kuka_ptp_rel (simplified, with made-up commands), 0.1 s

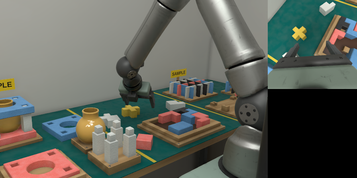R joints 1 27 12 120 -75 44 -51, 543 -51 91, 34 -55 -76, -84 -54 1, 97. Torso joints 470. Base. Camera -258 638 440, 75 -61 -27, -63 -78 2

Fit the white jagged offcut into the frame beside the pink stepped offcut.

PTP_REL {A1 2.08, A2 0.45, A3 2.59, A4 -1.89, A5 3.31, A6 -3.37, A7 -9.59}
